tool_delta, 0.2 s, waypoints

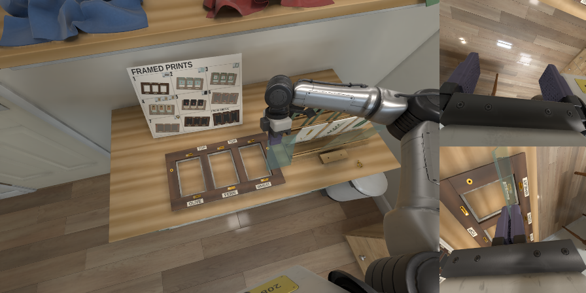R 188 524 257, 14 89 -43, 18 -45 -87, 1. L -377 239 -133, 0 100 0, 94 0 34, 94. Base. Head -20 66. Camera 1521, 0 91 41, 100 0 0

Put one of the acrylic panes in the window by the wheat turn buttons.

R445488503481502501499 L500500500500500500500 B500500500
